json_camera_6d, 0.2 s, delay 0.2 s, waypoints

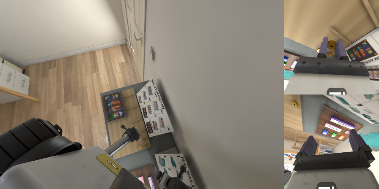R 128 488 582, -17 47 86, 79 59 -17, 94. L -61 324 835, 0 37 93, 70 -67 26, 24. Base. Camera 1796, 0 -36 -93
{"right": {"position": [0.128, 0.488, 0.582], "rotation": [0.587, -0.654, 0.478, 0.791, 0.589, -0.165], "gripper": 0.094}, "left": {"position": [-0.061, 0.324, 0.835], "rotation": [-0.718, -0.648, 0.254, 0.696, -0.669, 0.263], "gripper": 0.024}, "base": [0.000, 0.000, 0.000]}

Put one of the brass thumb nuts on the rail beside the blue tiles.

{"right": {"position": [0.128, 0.488, 0.582], "rotation": [0.587, -0.654, 0.477, 0.791, 0.589, -0.166], "gripper": 0.094}, "left": {"position": [-0.120, 0.226, 0.872], "rotation": [-0.961, -0.259, 0.095, 0.276, -0.896, 0.348], "gripper": 0.000}, "base": [0.000, 0.000, 0.000]}
